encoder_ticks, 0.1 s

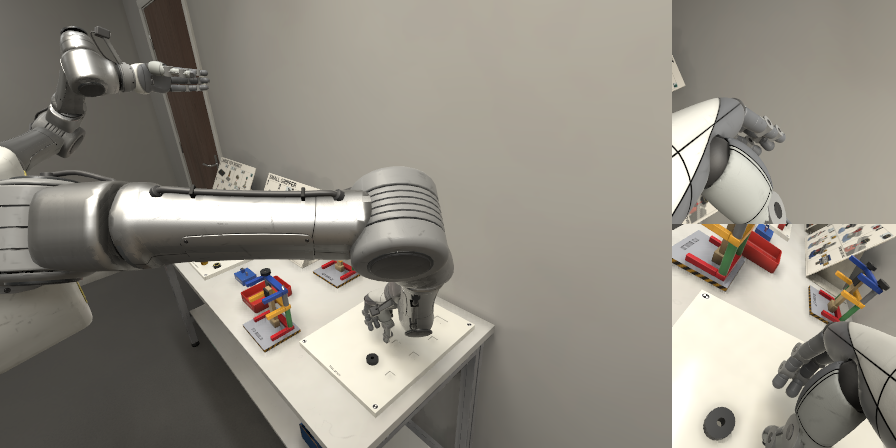R joints 65 71 -116 86 0 20 68, 582 -365 76, 0 0 -100, 50 87 0, 38, tips 14 24 134, 26 78 136, 7 78 135, -11 43 71. L joints 71 65 -20 131 -133 85 -32, 582 132 694, 66 -75 -11, -74 -67 12, 104, tips 9 10 133, 25 -112 135, 7 -113 135, -11 -113 131. Torso joints 896. Base. Camera 8 -705 684, 72 55 -42, 57 -81 -9
2786,2852,727,3026,2043,2274,2817,38,14,24,134,26,78,136,7,78,135,-11,43,71,2861,2790,1826,3534,538,3020,1687,104,9,10,133,25,-112,135,7,-113,135,-11,-113,131,896,0,0,2048

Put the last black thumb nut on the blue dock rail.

2752,2880,764,3092,2067,2169,2850,38,14,24,134,26,78,136,7,78,136,-11,43,72,2861,2790,1826,3534,538,3020,1687,104,9,10,133,25,-112,135,6,-113,135,-11,-113,131,896,0,0,2048
